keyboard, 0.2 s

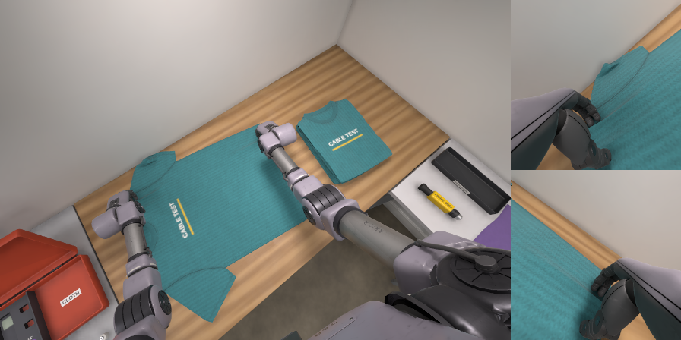R 37 878 482, 0 100 0, -49 0 87, 49, tips 15 11 125, 23 76 125, 5 75 125, -13 75 122, -34 73 109. L -479 879 192, 0 100 0, 49 0 -87, 47, tips 15 -13 124, 23 -77 125, 5 -75 125, -13 -74 122, -33 -73 109. Base. Camera 1694, 0 93 36, 100 0 0

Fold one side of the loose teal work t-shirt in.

R> d1 f1 x9 thumb 0 1 0 index 0 -3 0 middle 0 -2 0 ring 0 -3 0 little 1 -3 0 L> d1 f1 w1 x9 thumb 0 -3 0 index 0 2 0 middle 0 3 0 ring 0 3 0 little 1 3 0
